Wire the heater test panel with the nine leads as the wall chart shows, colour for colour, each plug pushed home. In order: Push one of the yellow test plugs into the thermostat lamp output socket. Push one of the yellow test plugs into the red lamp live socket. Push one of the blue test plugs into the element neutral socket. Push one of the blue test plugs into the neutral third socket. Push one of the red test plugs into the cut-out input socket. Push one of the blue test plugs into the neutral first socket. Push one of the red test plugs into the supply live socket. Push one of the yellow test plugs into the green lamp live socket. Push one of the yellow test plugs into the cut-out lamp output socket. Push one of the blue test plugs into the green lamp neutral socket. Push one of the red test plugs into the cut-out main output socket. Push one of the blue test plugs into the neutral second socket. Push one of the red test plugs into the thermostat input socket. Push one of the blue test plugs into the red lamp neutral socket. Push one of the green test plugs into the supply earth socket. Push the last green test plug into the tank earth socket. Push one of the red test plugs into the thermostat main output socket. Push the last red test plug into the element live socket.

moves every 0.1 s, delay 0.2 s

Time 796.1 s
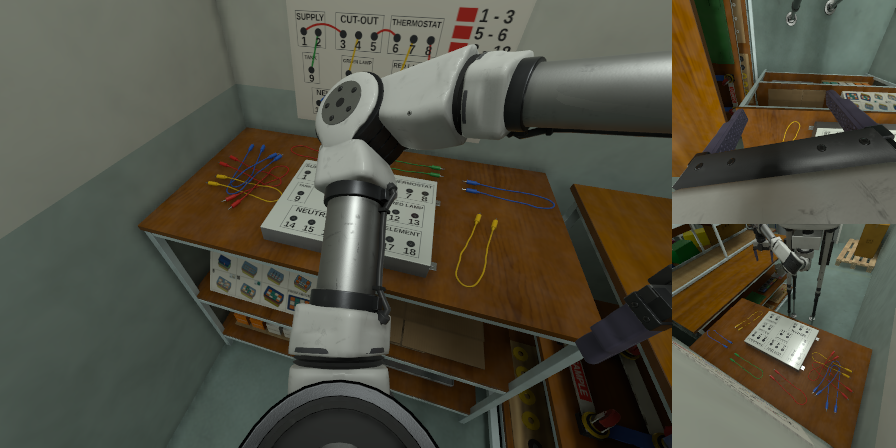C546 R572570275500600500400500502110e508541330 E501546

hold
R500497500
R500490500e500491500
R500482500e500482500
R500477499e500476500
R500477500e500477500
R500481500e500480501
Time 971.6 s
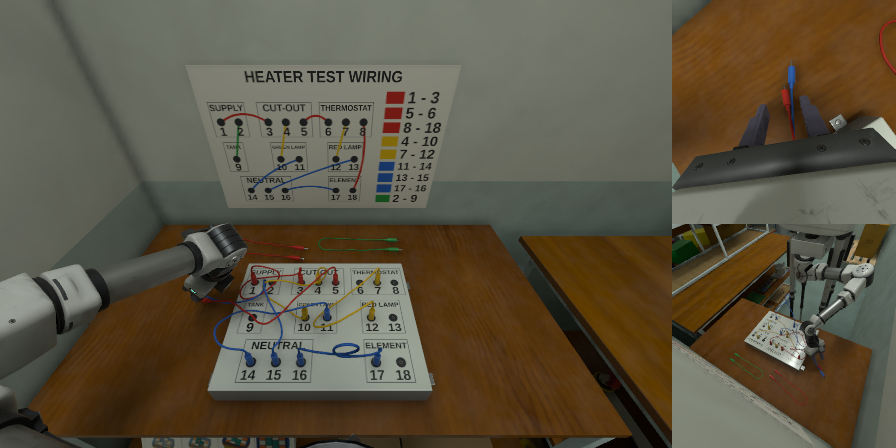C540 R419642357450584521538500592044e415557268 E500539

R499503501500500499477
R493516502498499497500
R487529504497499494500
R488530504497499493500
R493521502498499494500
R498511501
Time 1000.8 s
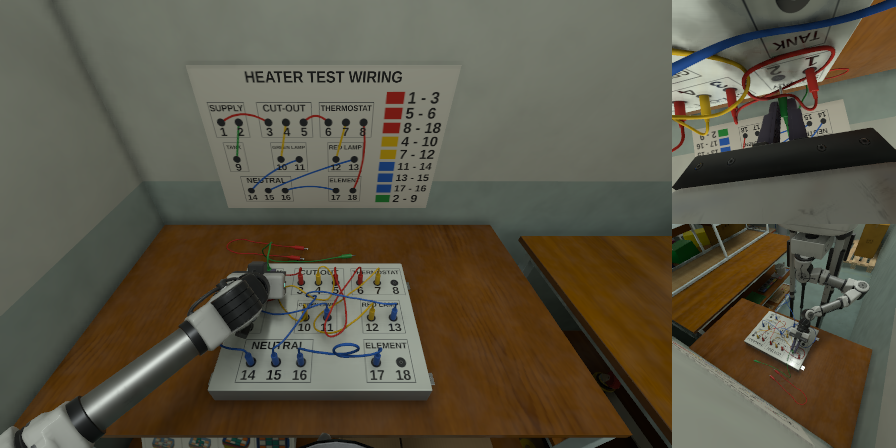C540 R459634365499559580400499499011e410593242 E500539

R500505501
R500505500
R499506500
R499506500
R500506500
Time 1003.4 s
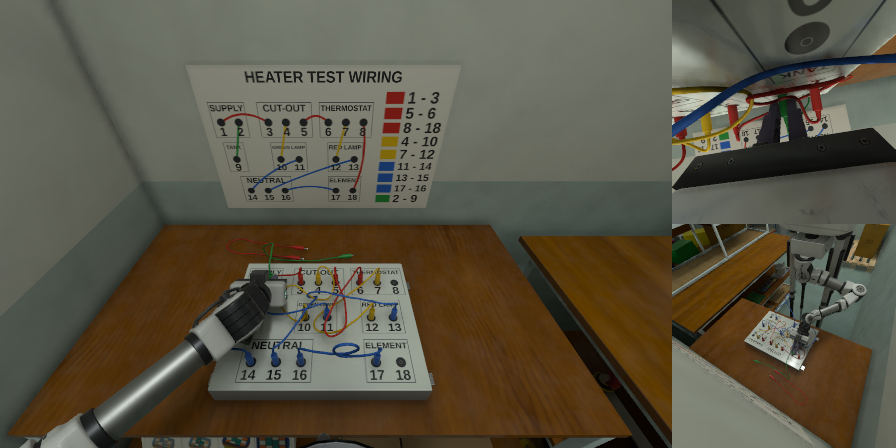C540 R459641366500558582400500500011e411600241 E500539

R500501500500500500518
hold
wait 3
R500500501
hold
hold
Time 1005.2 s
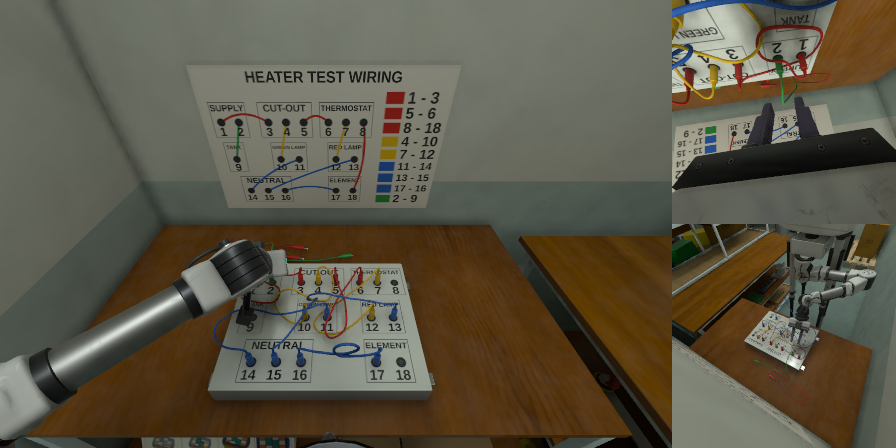C540 R461616359488574566402501481029e410573247 E500539

R533490531480482493500
R532496531481482491500
R532498531481482489500
R531499531482483488500
R530498531483483487500
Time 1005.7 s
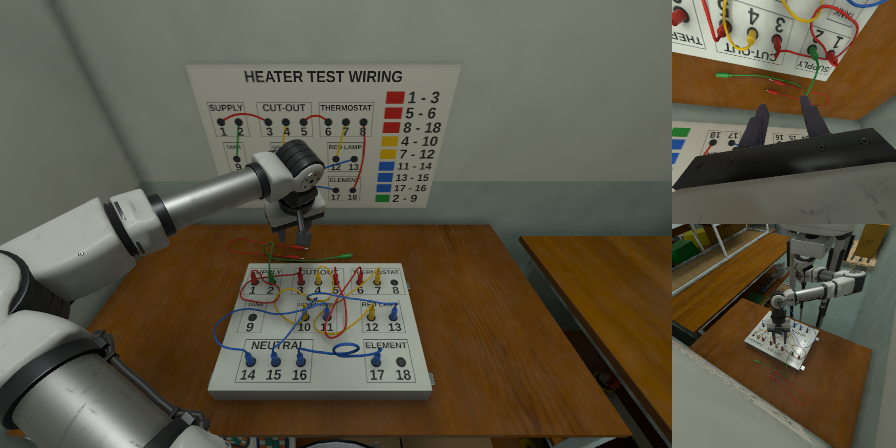C540 R476610374483594530413500450044e423556287 E500539

R530499531484482486500
R530501531485482486500
R530506531486483485500
R528512530487483483500
R523522526488482482500
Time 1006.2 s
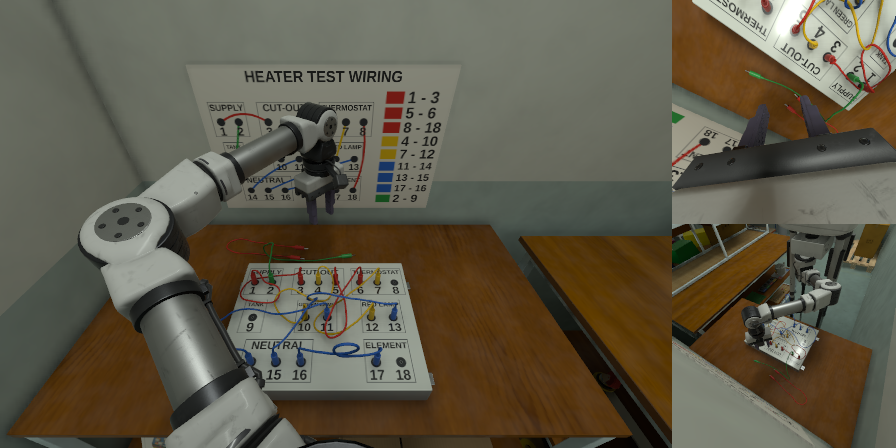C540 R492610389502600497433500425044e441560313 E500539

R518532521490482482500
R511541514491482482500
R505545508492483481500
R500543503494484483500
R499537502496487485500
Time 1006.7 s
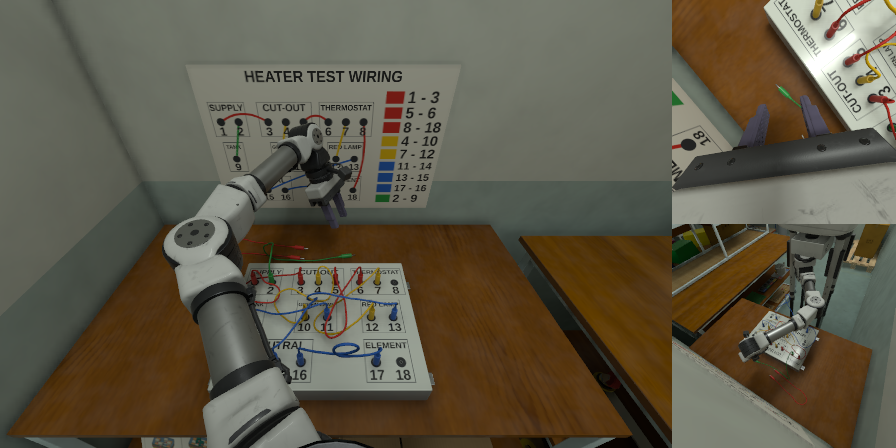C540 R502625400537592483460499408044e452576324 E500539

R500530501497491489500
R500524501498494493500
R499515500
R499508500
R500503500
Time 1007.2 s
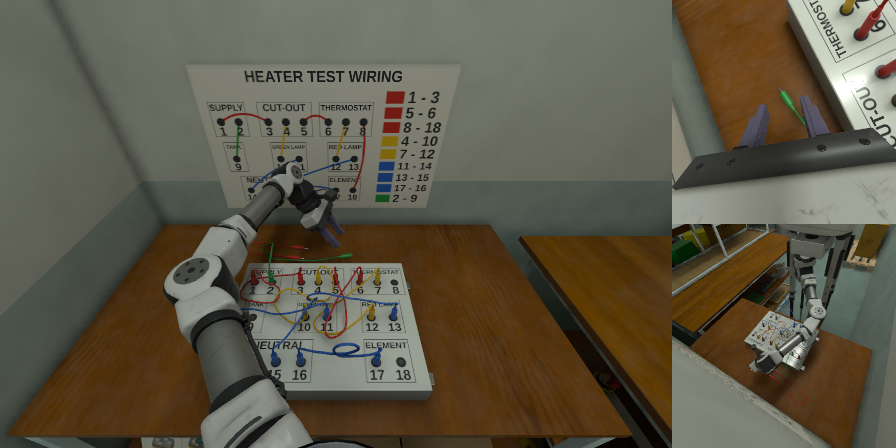C540 R502642400557581486477499403044e447592321 E500539

R500502500
hold
hold
R508518497500500500487
R515534494499499501500
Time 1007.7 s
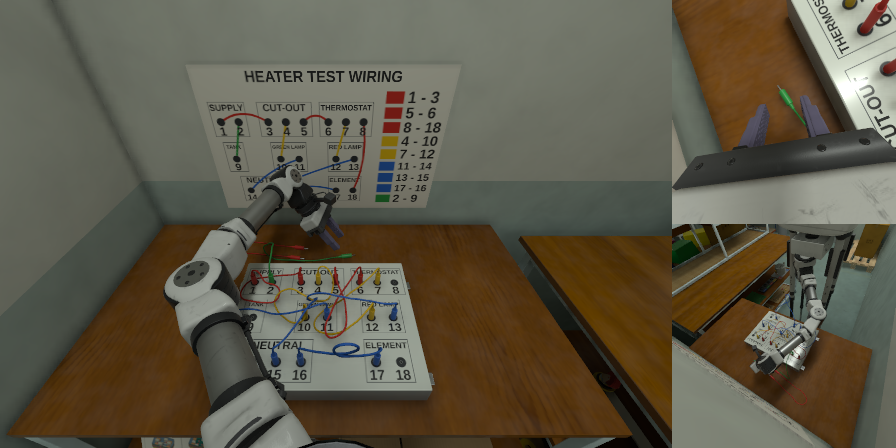C540 R502643400557581486477500403044e447594321 E500539

R515534495
R508521497
R503511499
R501506499
hold
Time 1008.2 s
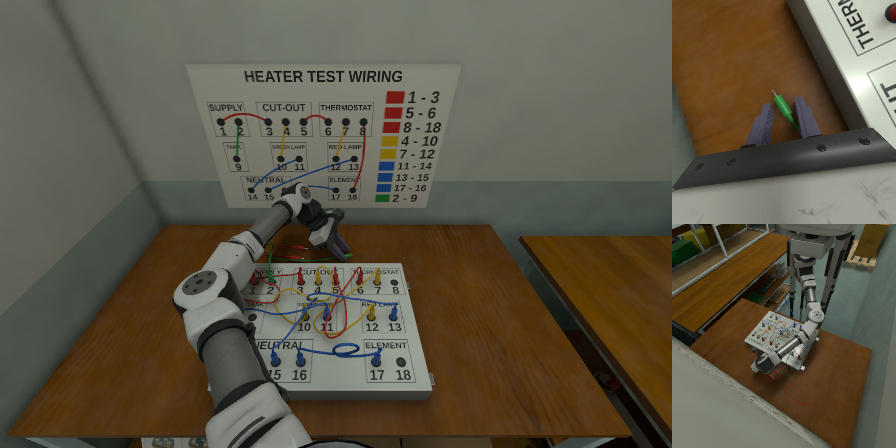C540 R507656398557581486478498403031e448600320 E500539

R500501500
R500501500500500500469
hold
hold
hold
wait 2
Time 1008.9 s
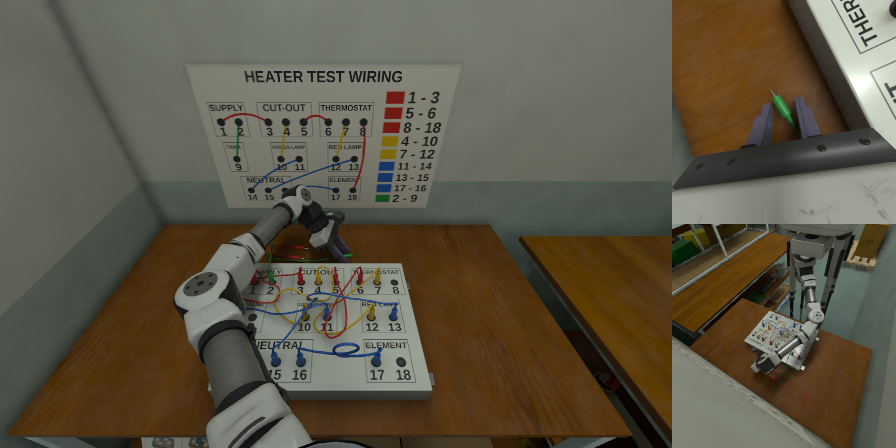C540 R507656398557581486478498403028e448600320 E500539

hold
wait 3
R501485500
R501467500501500502500
R500450500502500507500
R500443499502501512500
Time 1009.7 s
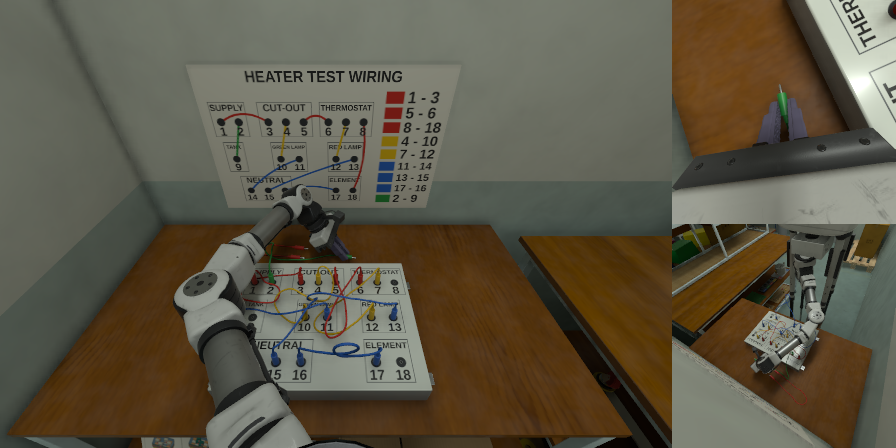C540 R508655398557581486478498402012e448600320 E500539

R501439499503501516500
R501438499504501519500
R498437496505501520500
R493439491505501521500
R482450479505500522500
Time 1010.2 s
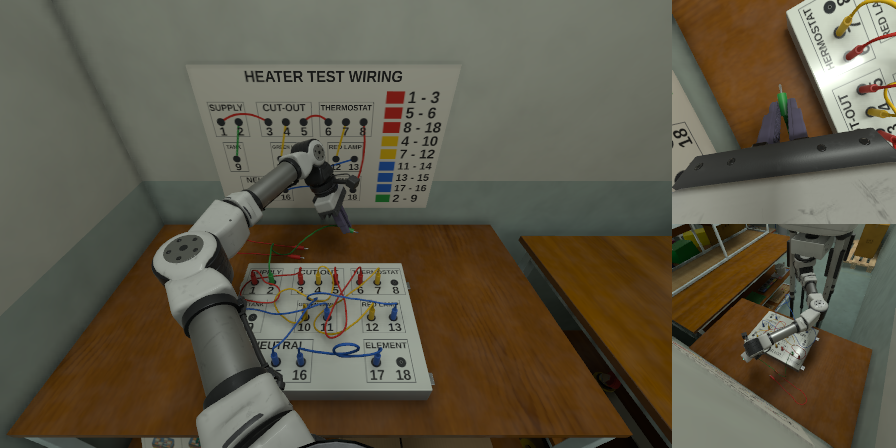C540 R507626398537592490478499403012e448578322 E500539

R471464467505500523500
R461481458505500523500
R456493454504501523500
R454501452504501523500e474476462
R454503452504500523500e474487464
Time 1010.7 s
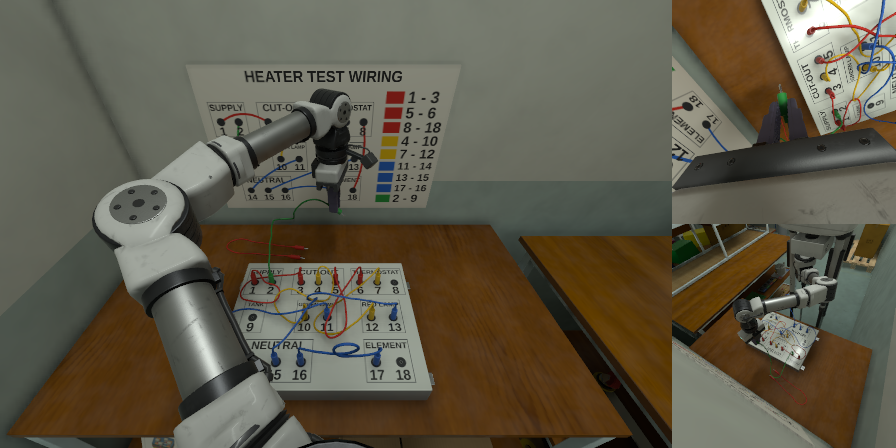C540 R496603386498600500477500403012e444553313 E500539

R454503452505500523500e477488464
R454502452505500523500
R454503452504500523500e480491463
R455505452504500522500e480499465
R458517456505500521500e484500469
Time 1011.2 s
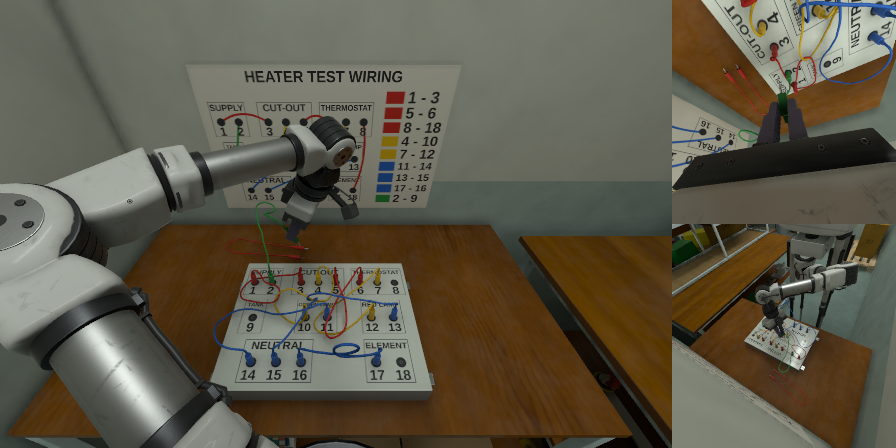C540 R473603362459591510476500403012e432544293 E500539

R462529461505500520500e491499478
R474541473504500518500e497505500
R486548485503500515500e503514521
R495549495502500511500e504521531
R499544499501500507500e507517530
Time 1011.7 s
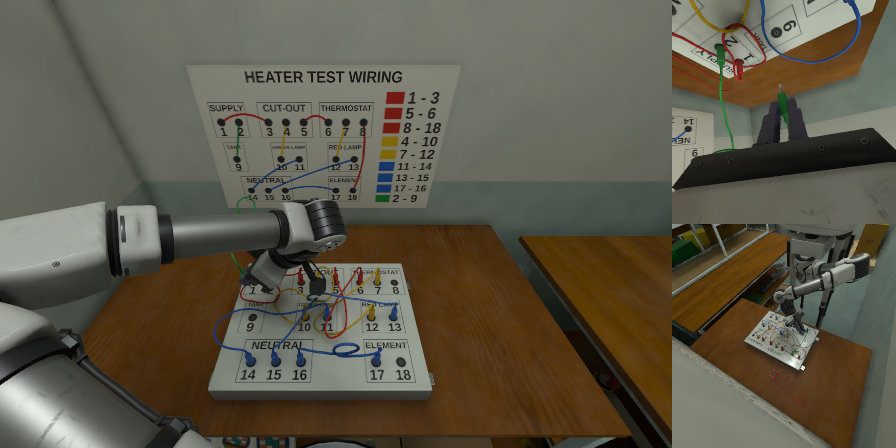C540 R453614342429569518476500403012e425544281 E500539

R500532500501500503500e507511521
R500520499
R500510500
hold
hold
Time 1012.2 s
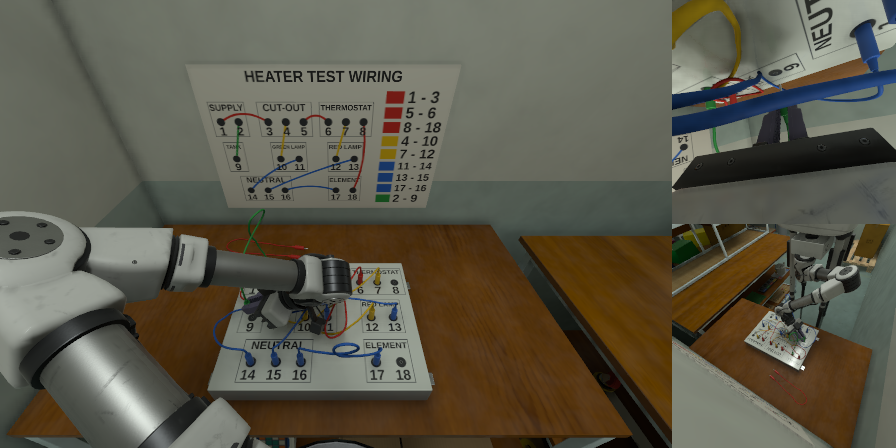C540 R452632340422559520476500403012e428551293 E500539

hold
hold
hold
hold
hold
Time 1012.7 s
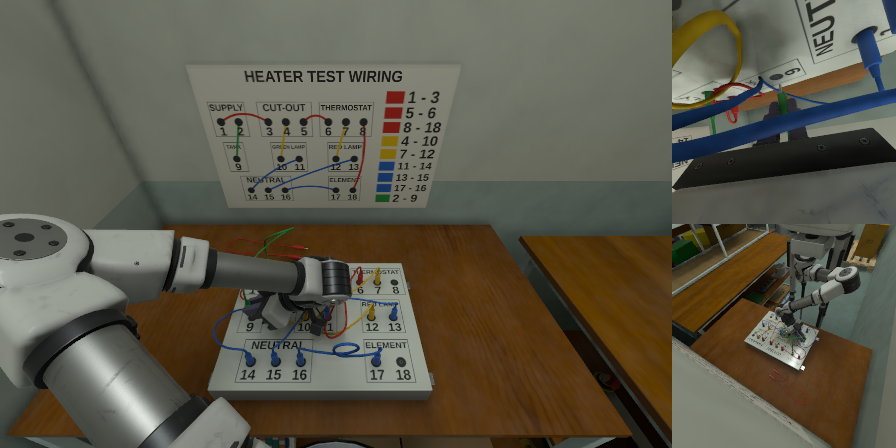C540 R452633340422560520475500403012e428551294 E500539

hold
hold
hold
hold
hold
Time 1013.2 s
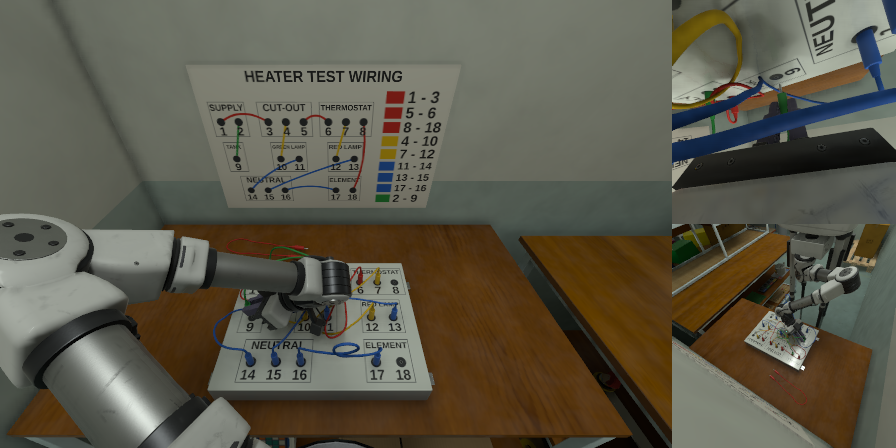C540 R452633340422560520475500403012e428551294 E500539

hold
hold
hold
hold
hold
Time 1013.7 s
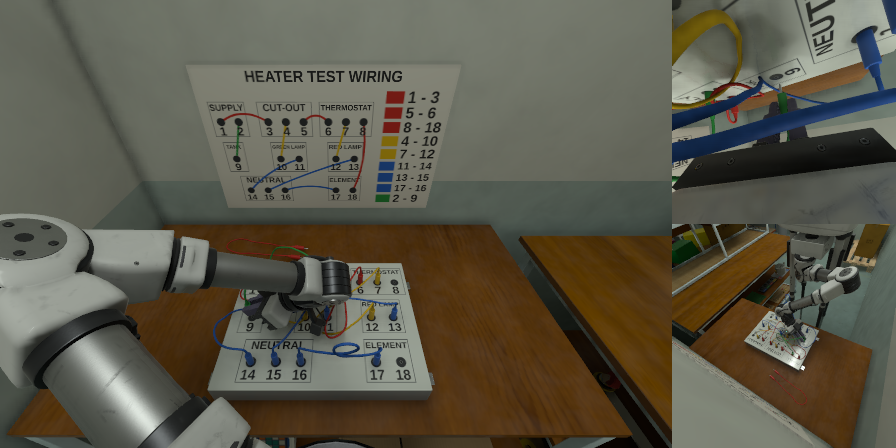C540 R452633340422560520475500403012e428551294 E500539

hold
hold
hold
hold
hold
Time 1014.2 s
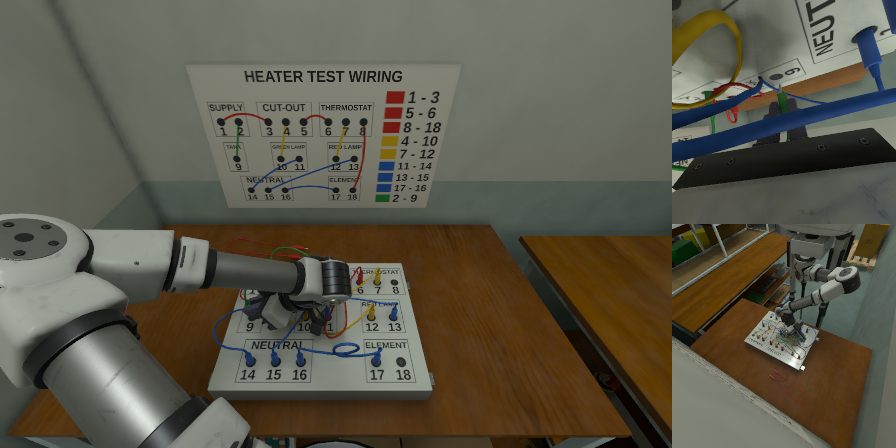C540 R452633340422560520475500403012e428551294 E500539

hold
hold
hold
hold
hold
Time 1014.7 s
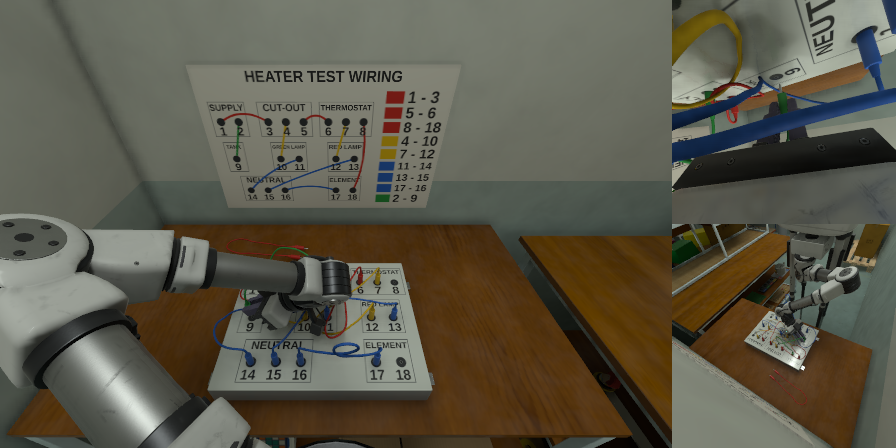C540 R452633340422560520475500403012e428551294 E500539

hold
hold
hold
hold
hold
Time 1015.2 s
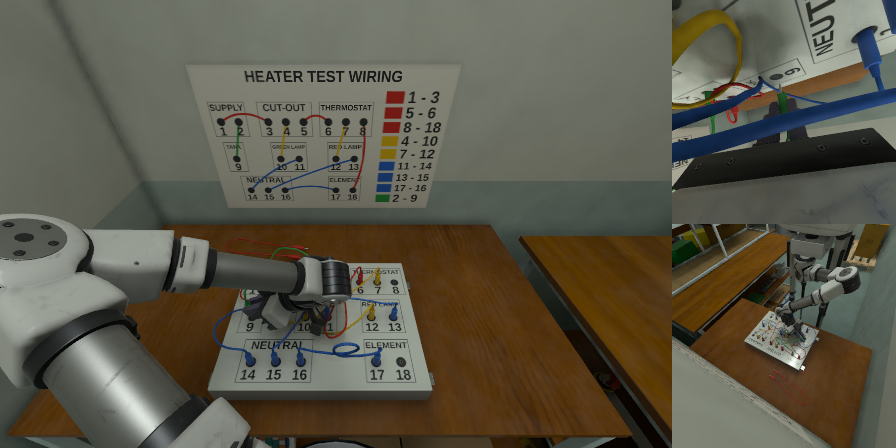C540 R452633340422560520475500403012e428551294 E500539

hold
hold
hold
hold
hold
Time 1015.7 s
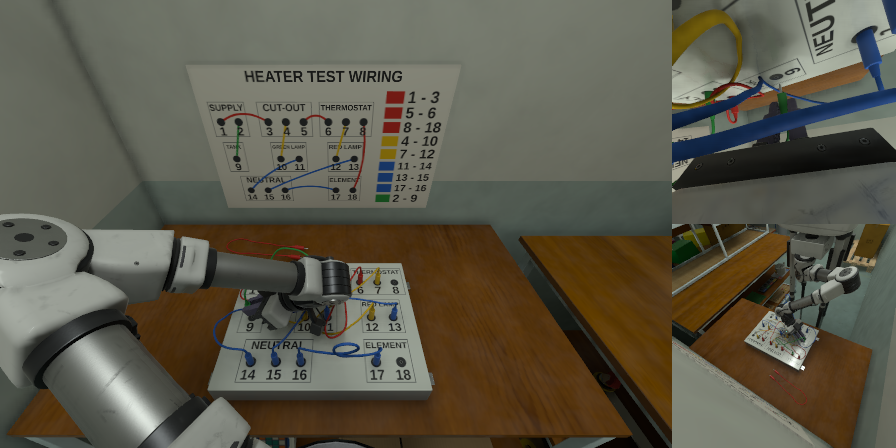C540 R452633340422560520475500403012e428551294 E500539

hold
hold
hold
hold
hold
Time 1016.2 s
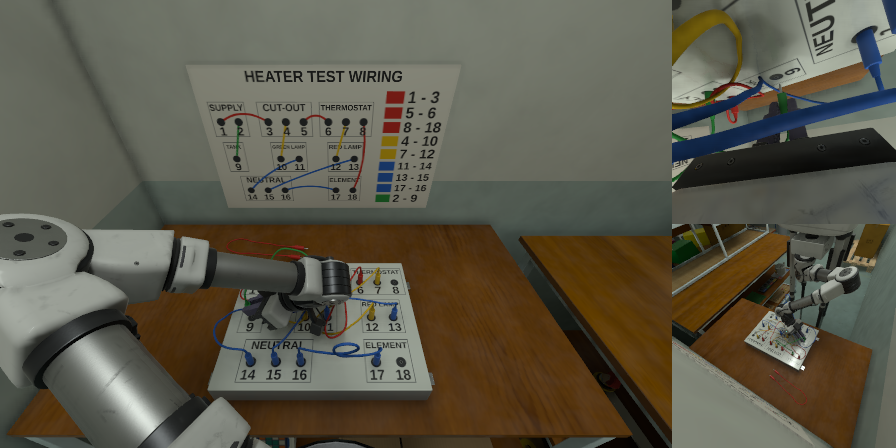C540 R452633340422560520475500403012e428551294 E500539

hold
hold
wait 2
R500501501
R500503502501500499500
R500505502
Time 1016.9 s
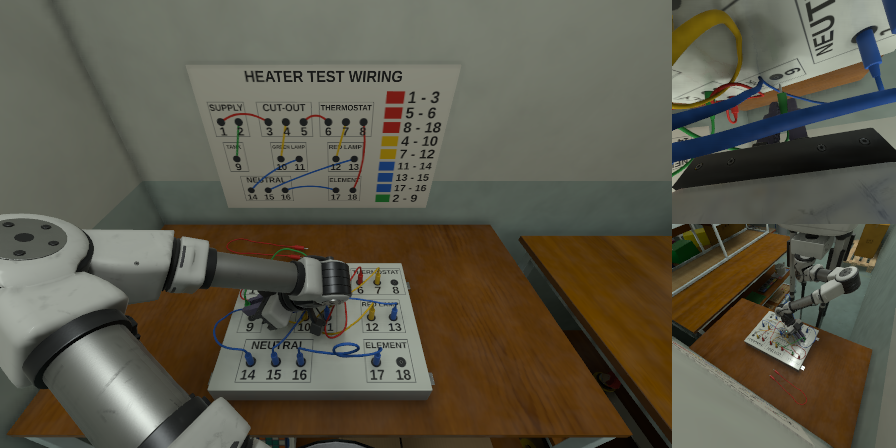C540 R452633340422560520475500403012e428551294 E500539

R499505501
R500505500
R500505500
R500505500
R500505500
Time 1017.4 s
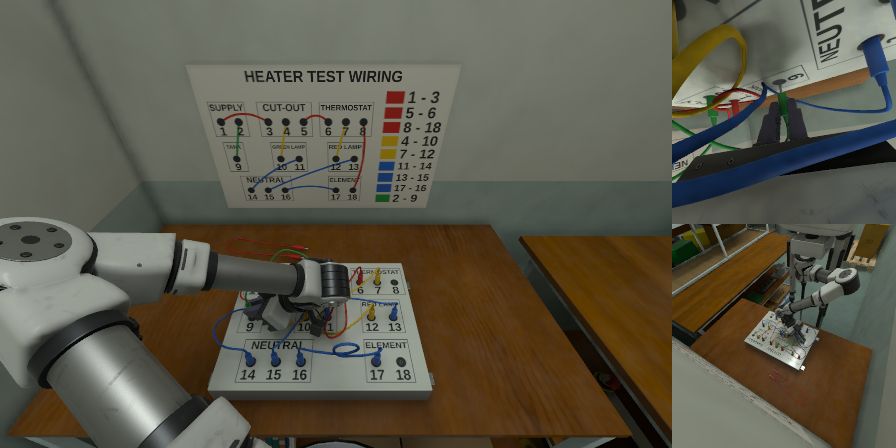C540 R452636341423560520475501403012e428553294 E500539

R500506500
R501507500
R501507500
R501507500
R500508500
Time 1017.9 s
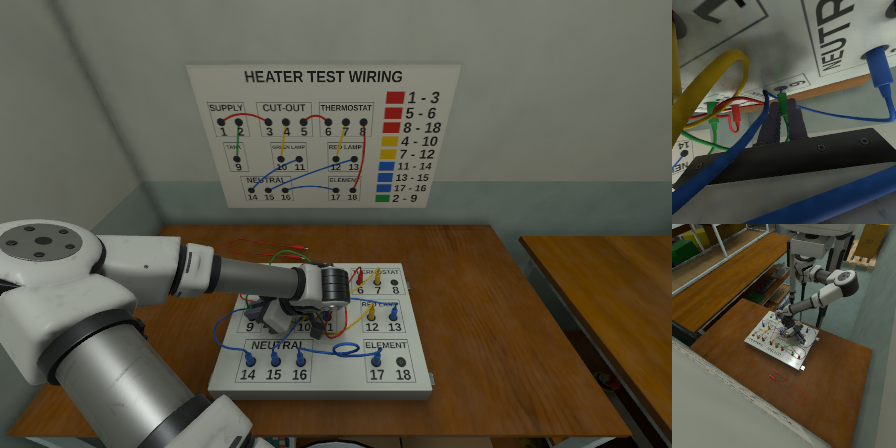C540 R452638341422559520475501403012e428555296 E500539

R500509500
R500511500
R500510500
R500511500
R500513500
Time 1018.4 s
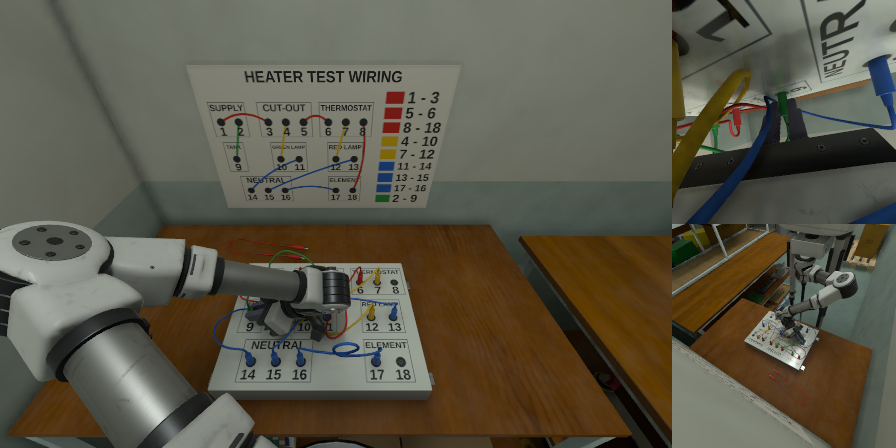C540 R452640341421558521476501403012e429556297 E500539

R500501501500500500500
R500501501499500498500
hold
hold
hold
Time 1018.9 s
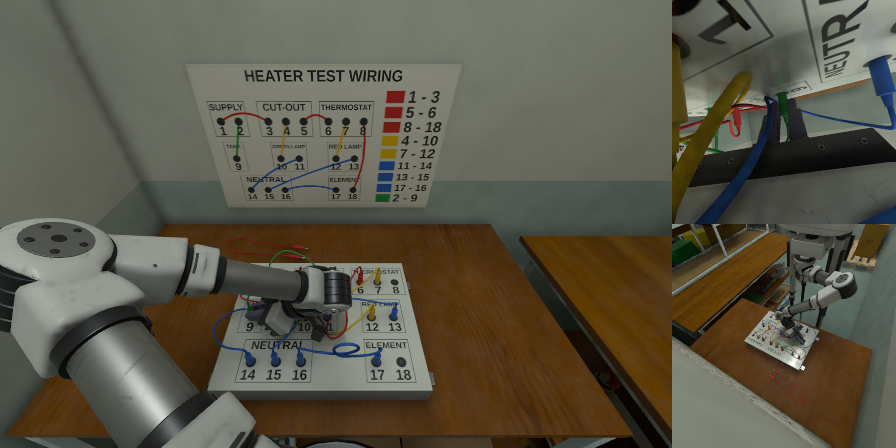C540 R452640341421558520476501403012e429556297 E500539

R500501500
R500500500500500500500
hold
hold
hold
R500500500500500500517
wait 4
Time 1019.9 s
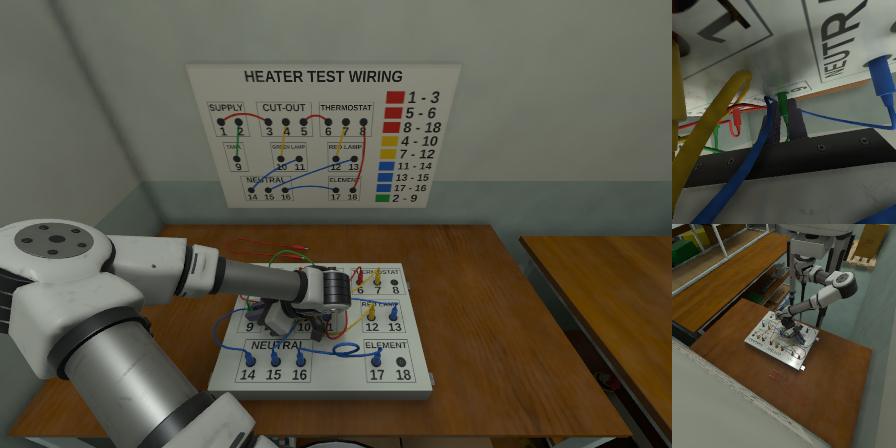C540 R452640341421558520476501403012e429556297 E500539

hold
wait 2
R510493497499500498500
R520483495498500497500
R523467494498500495500
R519454496497500491500e497475478
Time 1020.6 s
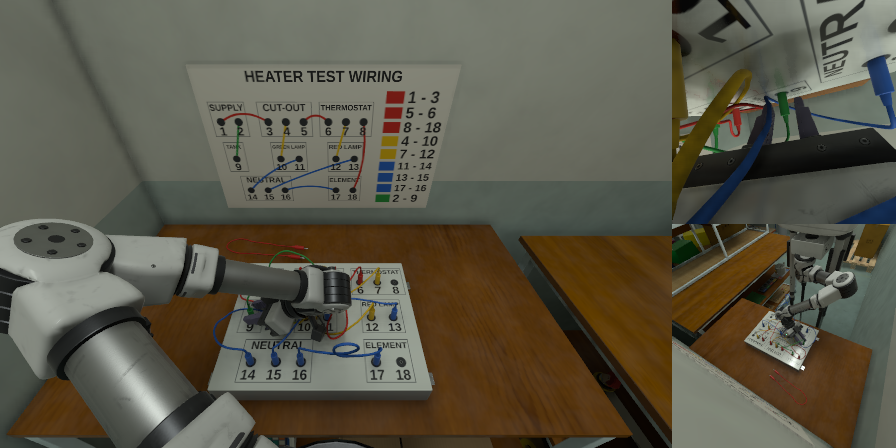C540 R453639340422559520476501403029e429555297 E500539

R511446505496499484500e488476462
R505446517495499478515e484485458
R502458536494499475500e486500474
R502475551494499473500
R502489559494499472500
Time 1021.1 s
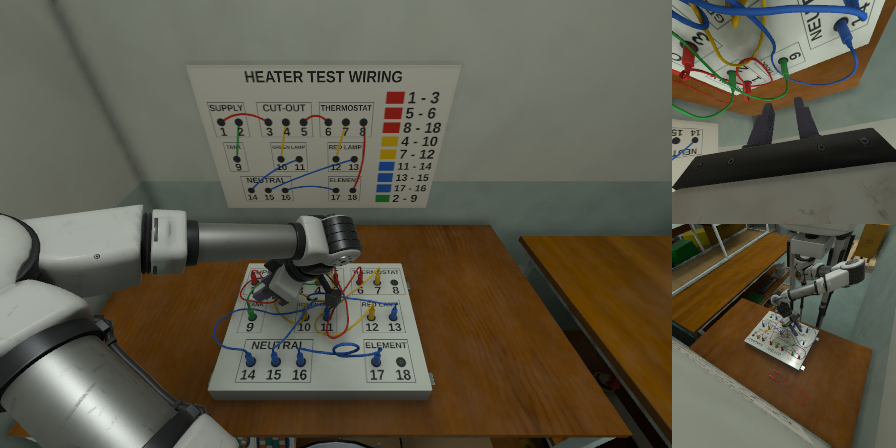C540 R461616342437576515477500403029e426545285 E500539

R501495559495499472500
R500498558495499472500
R501499558495499473500
R501502558495499473500
R500506557495499473500
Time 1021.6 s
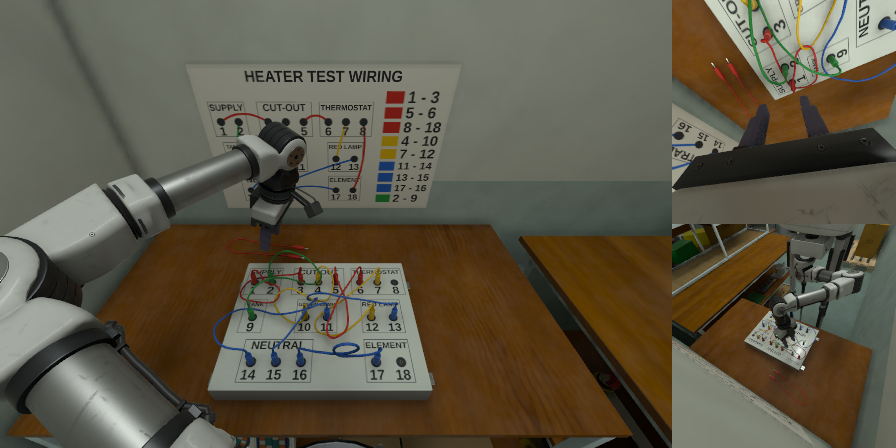C540 R462609370480598504479500402044e425556291 E500539

R499519551496498472500
R500534543496498473500
R499547528496498475500
R500552514497499477500
R499548504498499481500
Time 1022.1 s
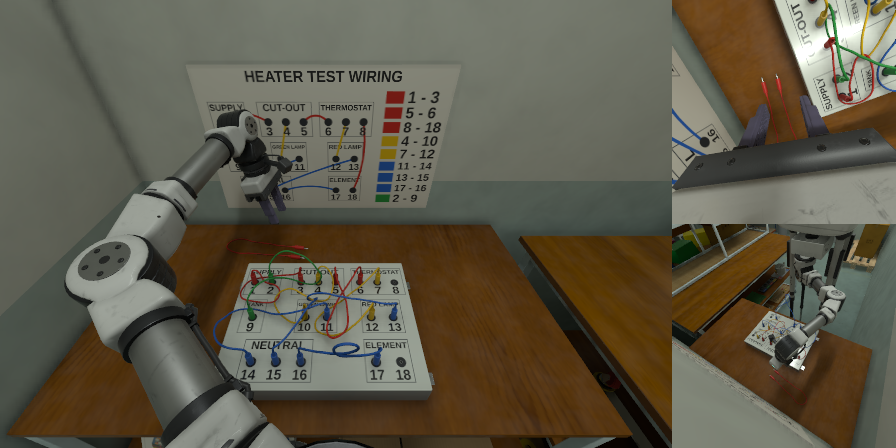C540 R463616396528596494481500402044e435573310 E500539

R499541501498499485500
R499531501498499490500
R499525501499500494500
R500516500500500497500
R500509500
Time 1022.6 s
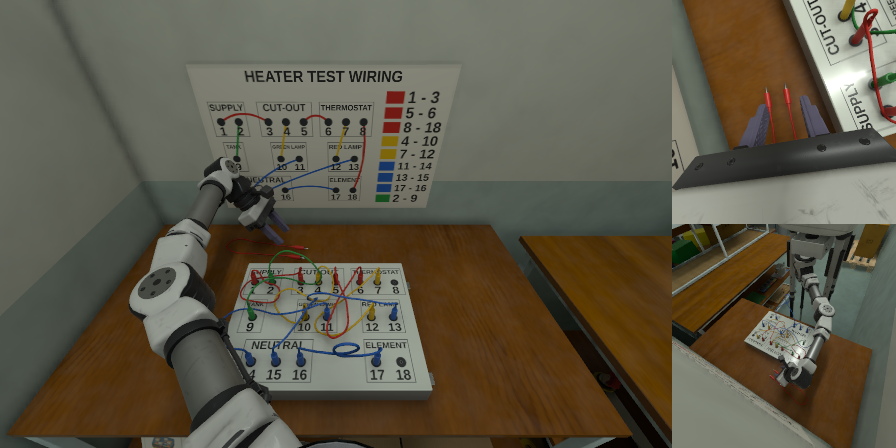C540 R463638399557582490483500401044e440591315 E500539

hold
R500501500
hold
hold
R510519498499500501476
R518535496498501501500
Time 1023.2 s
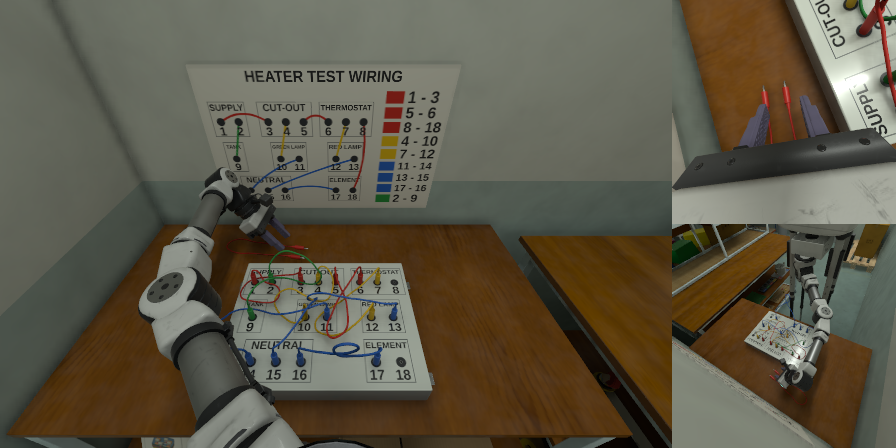C540 R463643399559580490483500401044e441594315 E500539

R518536496498502501500
R510522498
R504511499500500501500
R501505500500500501500
R500503500
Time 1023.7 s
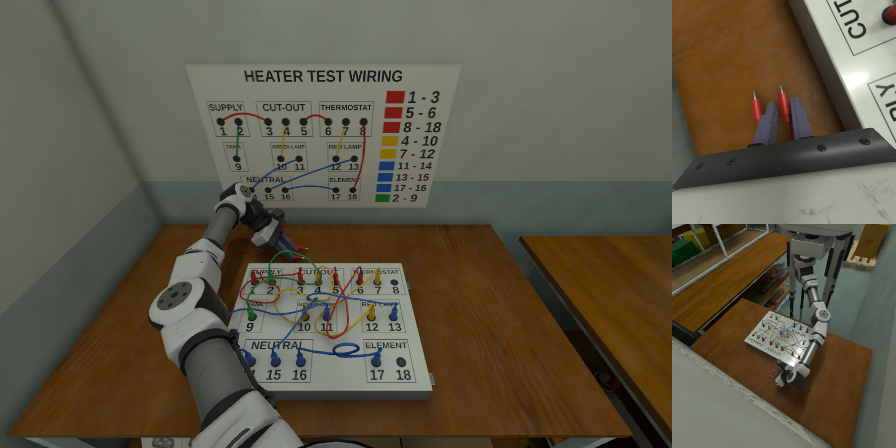C540 R469655398558581487481498402020e442600315 E500539

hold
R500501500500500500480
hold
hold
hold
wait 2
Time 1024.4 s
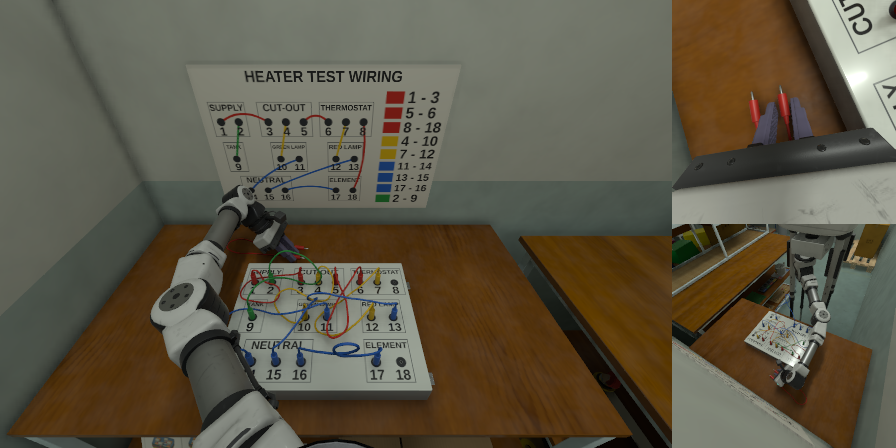C540 R469656398557581487481498402020e442601315 E500539

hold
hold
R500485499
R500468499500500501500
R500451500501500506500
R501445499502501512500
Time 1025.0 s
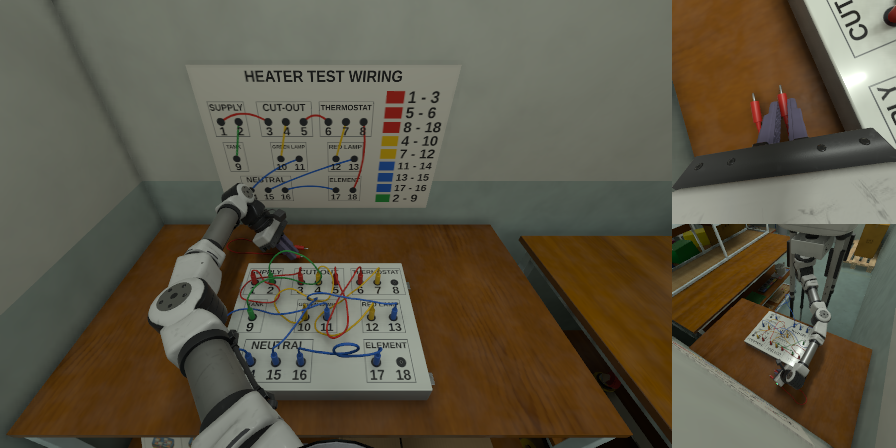C540 R469653398557581487481498402011e442600315 E500539

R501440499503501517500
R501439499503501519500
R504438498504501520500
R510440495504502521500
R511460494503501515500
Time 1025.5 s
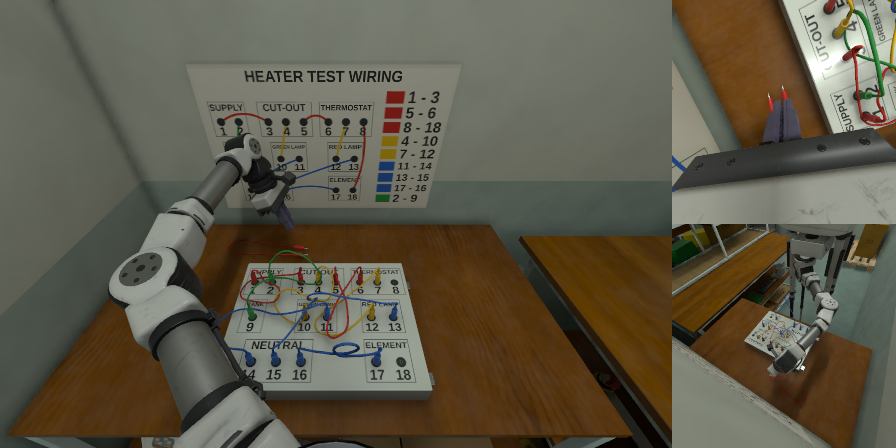C540 R469623398534594491481498402000e438581314 E500539

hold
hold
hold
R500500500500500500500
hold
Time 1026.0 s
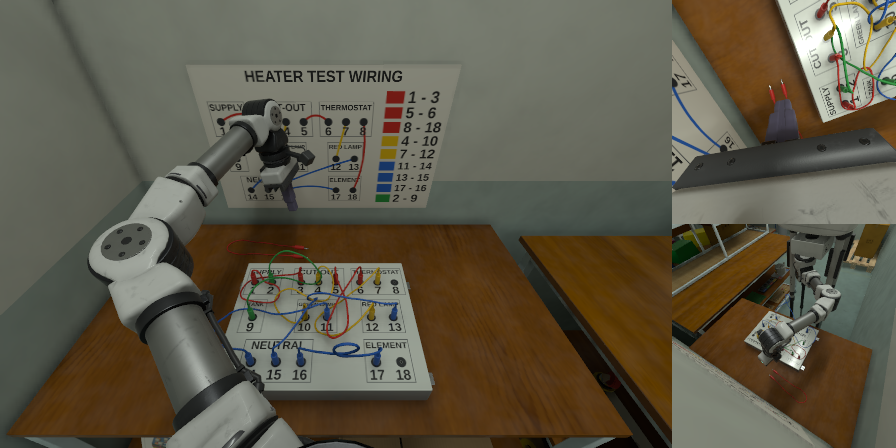C540 R472610396518598495480498402000e439568313 E500539

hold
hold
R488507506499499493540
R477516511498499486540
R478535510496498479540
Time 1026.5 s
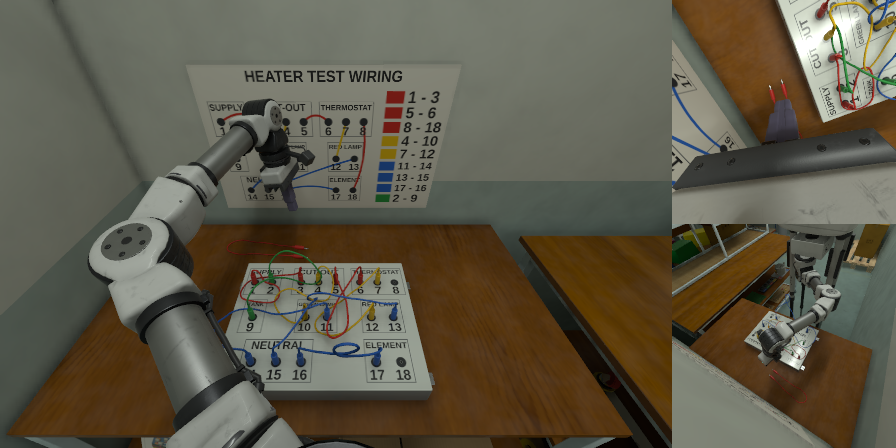C540 R472610396518598495480498402000e439568313 E500539

R489551506496498476540
R496558502496498476540
R499554501497498479540
R500544501498498483538
R500532501499498488500
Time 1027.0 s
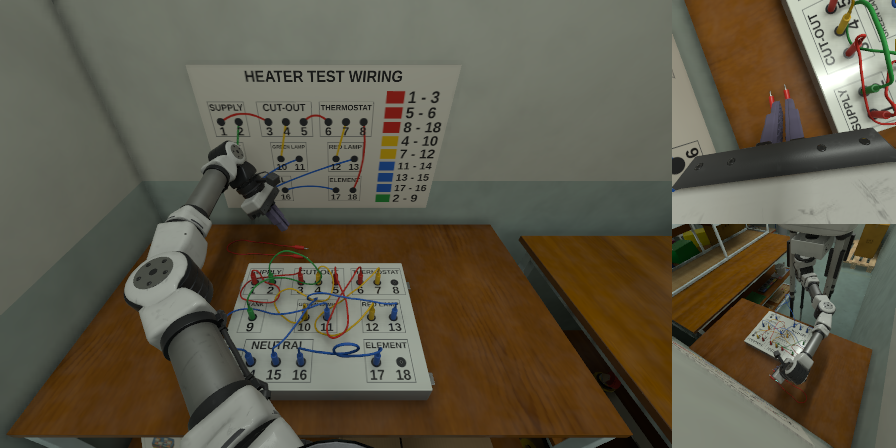C540 R465631399554584489483498401013e440585315 E500539

R500519500499499494500
R500509500
R500504500
hold
hold
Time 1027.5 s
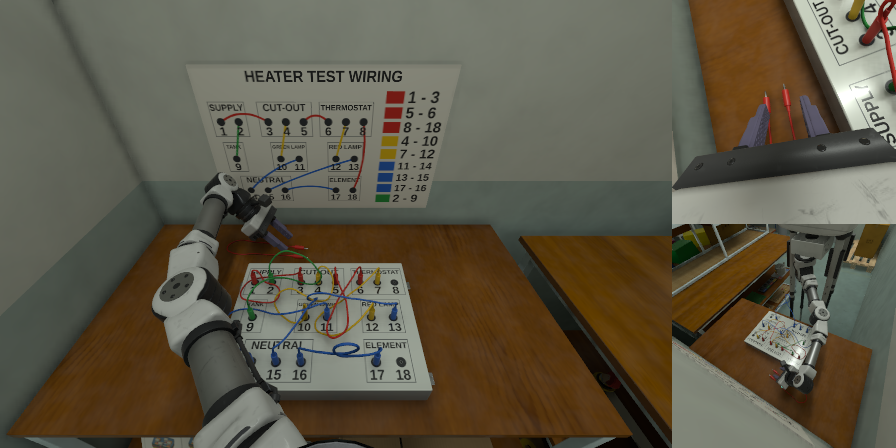C540 R465644400566574489485499401044e443596317 E500539

hold
R509515498500500500479
R517529496
R517531496499500500500
R510520498
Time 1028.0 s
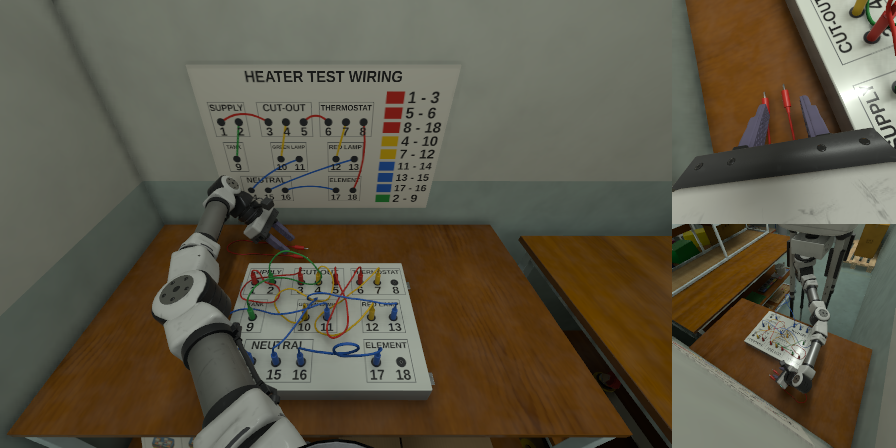C540 R467648399566575489485498401044e443598317 E500539

R505511499
R502506500
hold
R500501500
hold
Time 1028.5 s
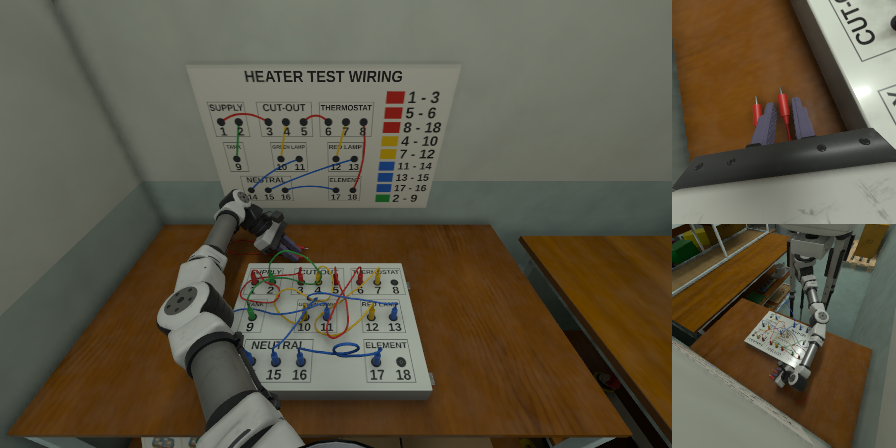C540 R471656398566575488485498401023e443603316 E500539

R500500500500499500477
R500500500
hold
hold
hold
hold
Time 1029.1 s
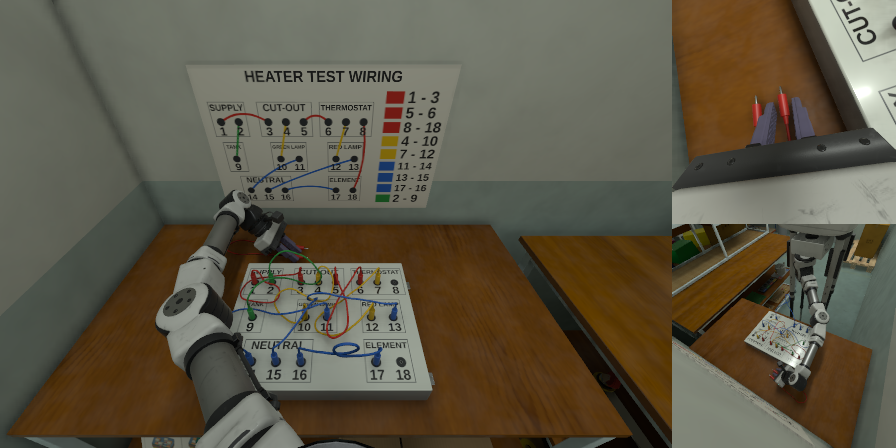C540 R471656398566575489485498401023e443604315 E500539

hold
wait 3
R500484500
R500466500501501502500
R500448499502501508500
R501440498502501515500
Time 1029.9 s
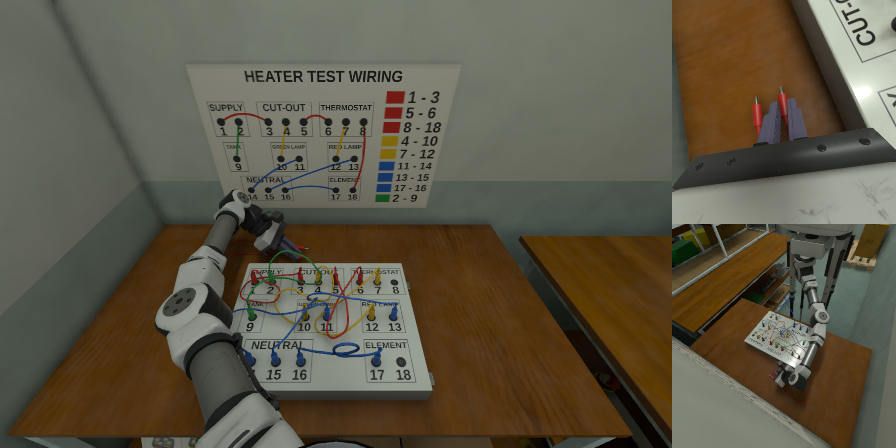C540 R471654398566574489486498401011e442603315 E500539

R501435499502502519500
R502434499503502521500
R508435496503502522500
R516439491504502523500
R533454483504502524500
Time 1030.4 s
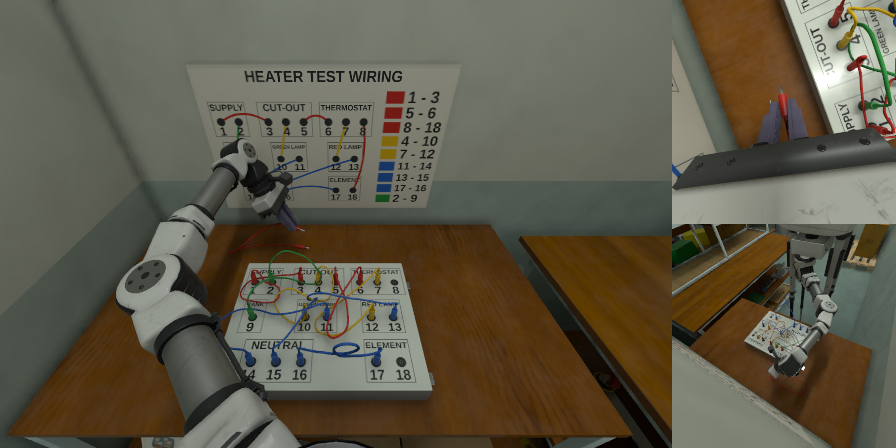C540 R471624398544589491484498401011e438582314 E500539

R547471476504502525500
R557488471504502525500
R560497470504502525500
R561502469504502525500
R561502469505502525500
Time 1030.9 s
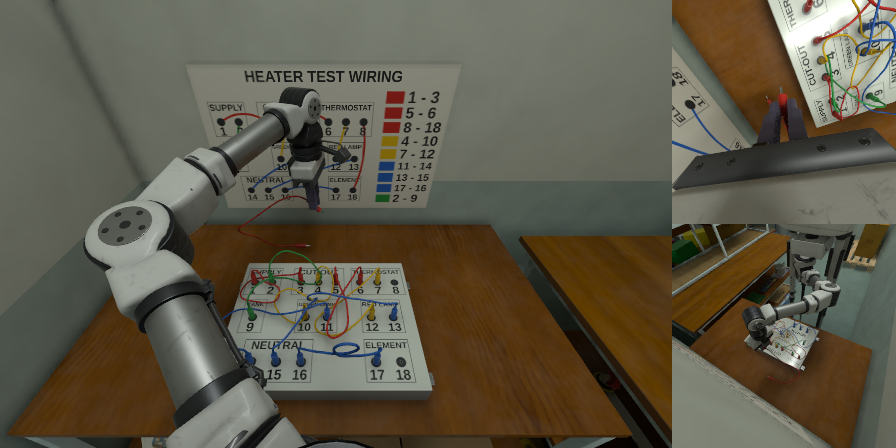C540 R489603389501600498481499402011e442560314 E500539

R560502469505502524500
R560503470505501524500
R557512472505501523500
R552523474505502522500
R537538481504502520500
